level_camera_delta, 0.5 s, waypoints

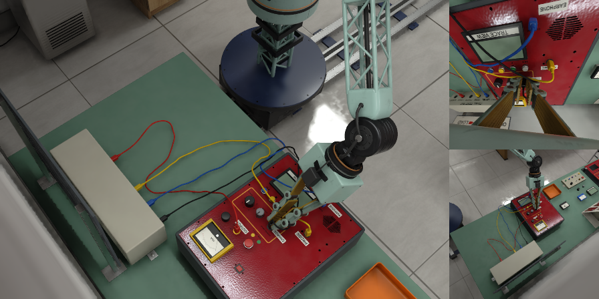R 145 1223 507, -51 83 -22, 39 -1 -92, 12. Base. Camera 1356, 1 87 50, 100 -1 0

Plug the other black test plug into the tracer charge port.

R500499500502500497488 B500500500
